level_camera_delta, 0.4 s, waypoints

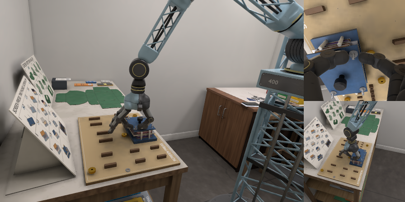R -41 400 762, 0 100 0, -99 0 -14, 17, tips 0 -22 158, 30 108 169, 0 18 160, -30 108 169. Camera 472, 3 32 95, 100 -9 0

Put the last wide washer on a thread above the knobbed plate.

R500492500500500500505t500499500i500517489m500504500r500516488
